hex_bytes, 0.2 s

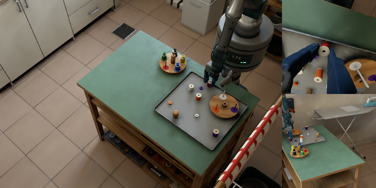R 370 1472 1107, -5 100 -6, 73 0 -69, 29. Base. Camera 2331, -3 81 58, 100 4 0

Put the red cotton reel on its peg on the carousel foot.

7DD7F074D800800800C7E800800800
